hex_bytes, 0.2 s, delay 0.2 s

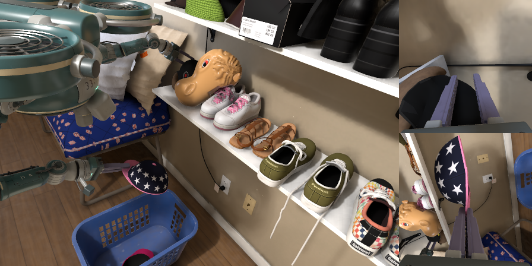R -192 634 699, 75 32 57, -44 89 8, 1. L 0 426 1320, 79 47 40, 42 -88 21, 30. Camera 1421, 7 55 84, 99 -12 0

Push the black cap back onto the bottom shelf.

800800800800800800FFF7DB8028068008008009EB
